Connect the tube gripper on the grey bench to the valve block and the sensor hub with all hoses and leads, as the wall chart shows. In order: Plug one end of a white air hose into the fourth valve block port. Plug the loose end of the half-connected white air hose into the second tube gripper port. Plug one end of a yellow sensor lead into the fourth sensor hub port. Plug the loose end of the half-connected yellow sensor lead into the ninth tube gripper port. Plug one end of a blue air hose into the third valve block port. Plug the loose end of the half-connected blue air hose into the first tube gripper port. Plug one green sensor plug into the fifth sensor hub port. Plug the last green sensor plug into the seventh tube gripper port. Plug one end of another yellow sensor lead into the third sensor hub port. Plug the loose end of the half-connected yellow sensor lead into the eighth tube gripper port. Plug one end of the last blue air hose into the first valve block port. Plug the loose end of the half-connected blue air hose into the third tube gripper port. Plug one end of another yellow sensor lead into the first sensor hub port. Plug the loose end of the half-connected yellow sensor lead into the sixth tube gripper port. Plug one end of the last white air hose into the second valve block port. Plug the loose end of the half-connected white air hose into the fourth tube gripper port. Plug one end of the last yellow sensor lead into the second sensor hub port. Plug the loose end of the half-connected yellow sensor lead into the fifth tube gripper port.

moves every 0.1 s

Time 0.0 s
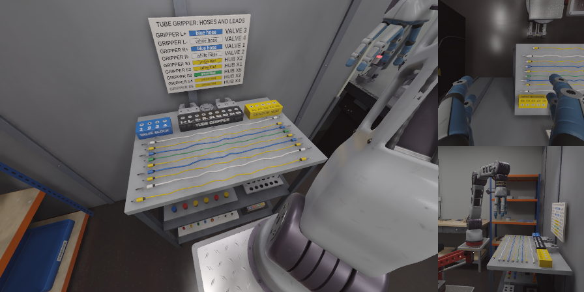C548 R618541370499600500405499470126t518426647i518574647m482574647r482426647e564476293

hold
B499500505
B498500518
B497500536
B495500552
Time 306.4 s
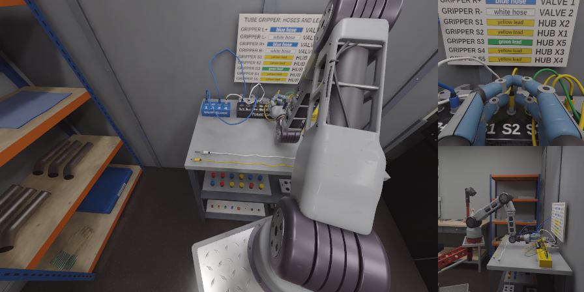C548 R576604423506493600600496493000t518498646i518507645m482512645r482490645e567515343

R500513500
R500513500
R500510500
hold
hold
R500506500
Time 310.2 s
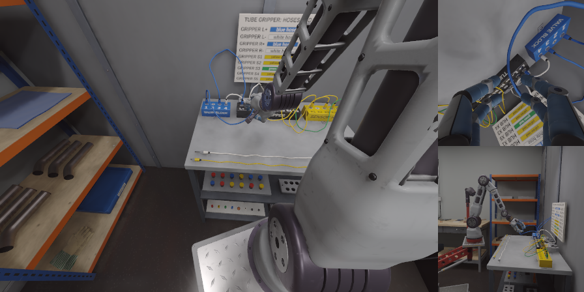C548 R538593384497568573425450544033t518475647i518524647m482525647r482475647e541472287

R470499485490470474500
R470501485490469475500
R469502485490468476500
R468503484490466478500
R468503484490466479500
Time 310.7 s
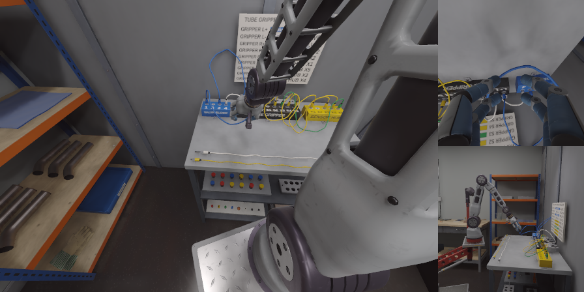C548 R523595375492582556400492496033t518475647i518524647m482525647r482475647e537470280

R470505485491468481500
R471505486492471483500
R471507485491470485500
R470507484490467485500
R469510483489465485500
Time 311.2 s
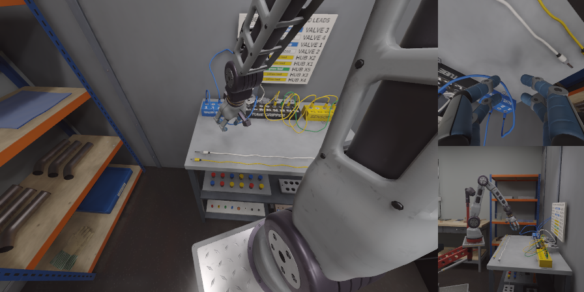C548 R508598367491593537420515442033t518475647i518524647m482525647r482475647e533470281

R468511482488464485500
R470514481487463486500
R471516480486463487500
R475518480486466489500
R479519482487470491500
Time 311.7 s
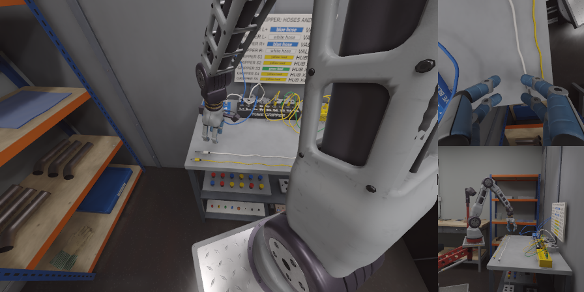C548 R494606356499599511474510404033t518475647i518524647m482525647r482475647e525474290

R485518485489477494500
R490518486491486496500
R495513490494493497500
R498507495
hold
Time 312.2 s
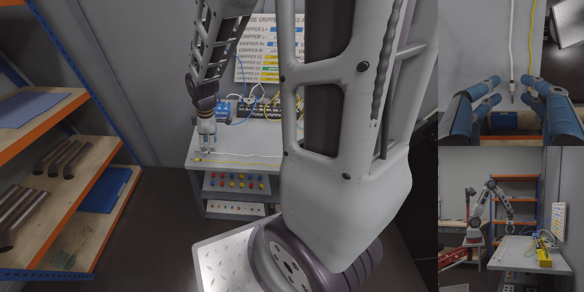C548 R490612351504600500493500400033t518475647i518524647m482525647r482475647e518477297

hold
hold
R501509499t500504500i500496500m500496500r500504500
R502518498t500506500i500495500m500494500r500505500
R501523499t500506500i500495500r500505500
R501521499t500504498i500494498m500494498r500506498
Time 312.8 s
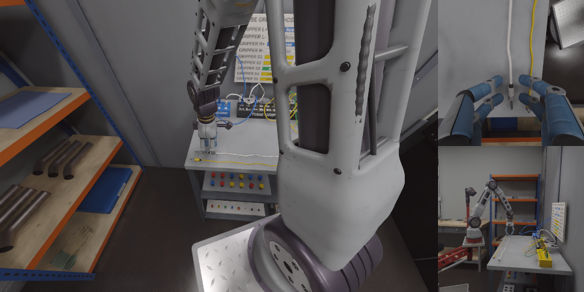C548 R491618350504600499492500400024t518480647i518520647m482520647r482479647e516479301

R500519500t500511496i500485495m500485495r500515495
R500514500t501500500i500499500m500499500r500501500
R500510500i500503502
R500508499t500495502m500507503r500493503
Rm500505502
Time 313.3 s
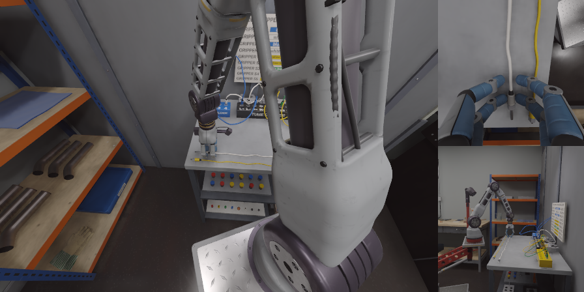C548 R491624350503600500492500400017t519483646i518516646m482514645r482485645e514482305

R500506500500500500500i500503501m500506502r500495502
Rt500498501i500504501m500507503r500494503
Rm500508503r500493503
Rt500500501i500501501m500504502r500497502
Rt500504501i500497501m500499502r500501502
Rr500502502
Rt500505500i500496500m500498501r500503501
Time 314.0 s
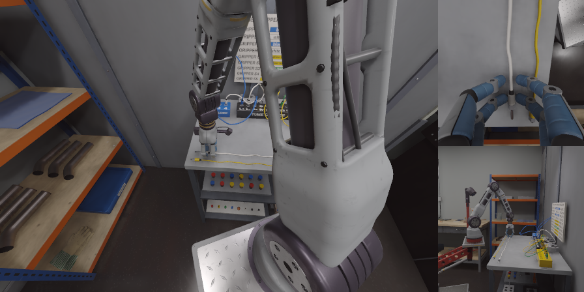C548 R491624350503600500492500400014t519485647i518515647m482515646r482486646e514482305

Rt500506500i500495500m500497501r500504501
Rt500506499i500495500m500496500r500504500
Rt500506500m500501501r500499501
Rt500505500i500495500r500499500
Rt500506500i500495500
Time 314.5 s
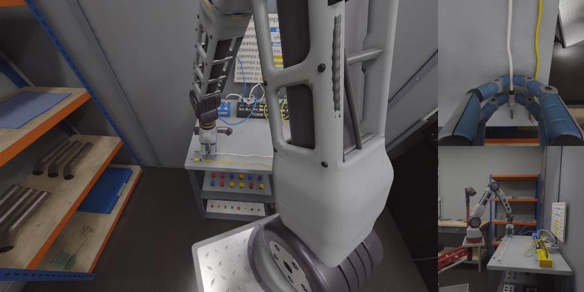C548 R491624350502600500492500400003t518491647i518511647m482514646r482487646e514482305

Rt500507499
Rt500507499i500493499
Rt500504499i500496499m500499500r500501500
Rt500515493i500480491m500483493r500517493
Rt500526484i500465478m500467482r500532482
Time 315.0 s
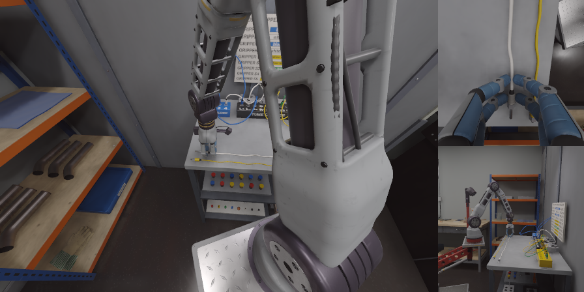C548 R491623350504600500492501400002t518493648i518511648m482513646r482488646e514482305

Rt500533477i500456467m500459472r500540472
Ri500456468m500460473r500539473
Rt500532478
Rr500538474
hold
R501506498
R501499498
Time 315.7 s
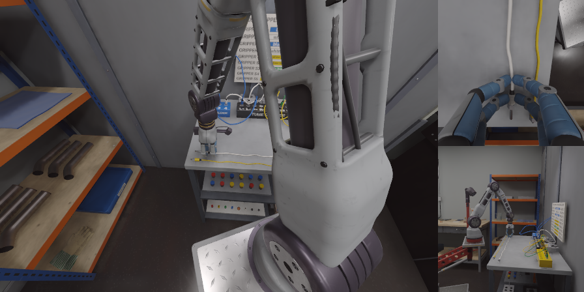C548 R491624350503600500493501400000t519494647i518510647m482512646r482490645e514482305

R501490498
R500477500
R500466502501500500500
R500455506504500496500
R500448511507499492500
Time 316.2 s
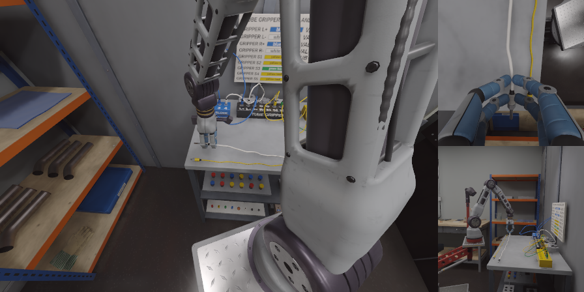C548 R491608352507600504493504400000t519494647i518510647m482512646r482490645e519477296

R500445517512499487500
R500448523516499483500i500458469
R499454526518498479500
R500460529519498478500
R500467530520498477500
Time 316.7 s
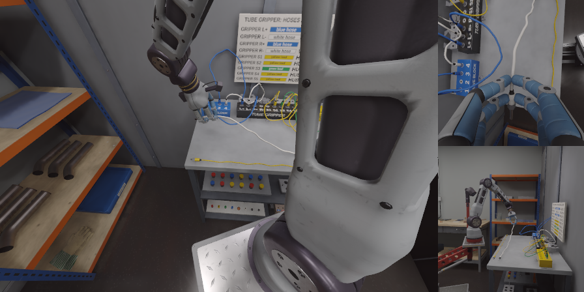C548 R492583365536588532502533406000t518494647i518509646m482512646r482490645e519473286

R500472531520498477500
R499478531519496476500
R500482530518494475500
R500486530517491475500
R501489530515489475500
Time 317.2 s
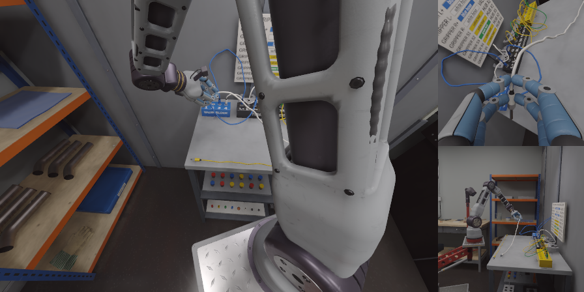C548 R493572381561552560530554422000t518494647i518508646m482512646r482490645e508478292

R501492530513488475500i500459470
R501494530512487475500
R502496529511485475500
R503498529509483475500
R503501529506482476500
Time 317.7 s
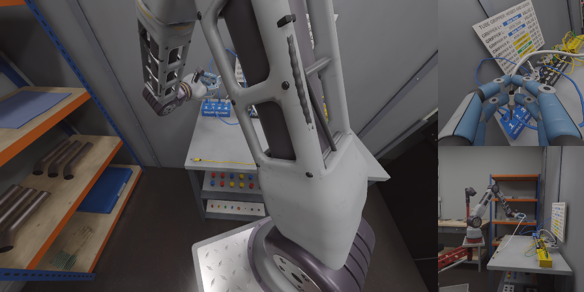C548 R494568397556513582570545445000t519494647i518508646m482512646r482490645e499486302

R504503529504481477500
R504505529503479478500
R504507529501478479500
R503510530499478480500
R503515531497478481500
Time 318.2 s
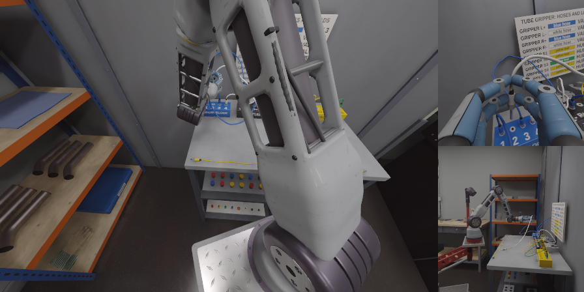C548 R495571413524496597596514477000t519494647i518508646m482512646r482490645e503490313

R502524534497481485500
R500531535497486489500
R496536530498492494500
R495535522
R494530514
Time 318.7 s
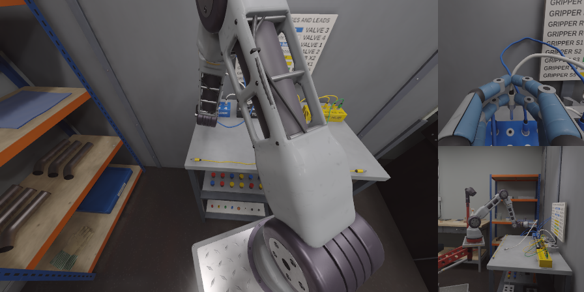C548 R493588428507497600600501493000t519494647i518508646m482512646r482490645e506502329

R496523508
R497512503
R499506502
R500500501
hold
hold
